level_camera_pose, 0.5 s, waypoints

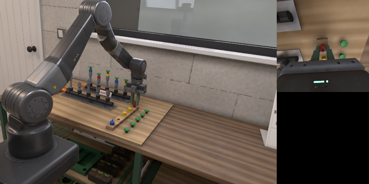R 22 451 1056, 0 100 0, 91 0 -42, 21. Base. Camera 508, 3 34 94, 100 -10 0
R506613514500600500591500458021 B500500500

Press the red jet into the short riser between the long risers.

R484589521500600500591500458000
